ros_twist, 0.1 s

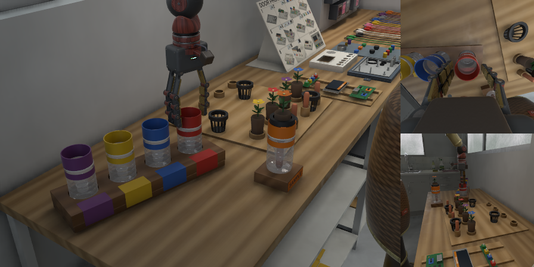R 519 377 148, 0 0 -100, 3 -100 0, 76. Base. Camera -304 927 614, 72 -51 -47, -59 -81 -3

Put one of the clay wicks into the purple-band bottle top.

twist: {linear: {x: -0.004, y: -0.001, z: 0.037}, angular: {x: 0.00, y: 0.00, z: 0.00}}
gripper: {position: 0.076}
cmd_vel: {linear: {x: 0.000, y: 0.000}, angular: {z: 0.00}}
